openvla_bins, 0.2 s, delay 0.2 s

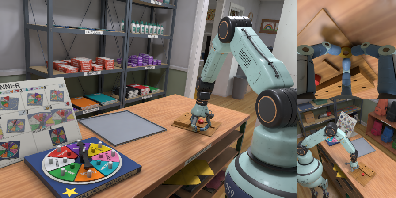R 259 169 1310, -11 96 27, -99 -13 7, 22, tips 0 -20 132, 16 10 132, -16 9 132. Base. Camera 502, 10 -96 -27

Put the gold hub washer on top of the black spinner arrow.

117 122 115 128 131 129 13 128 128 128 128 128 128 128 128 128 128 128 128
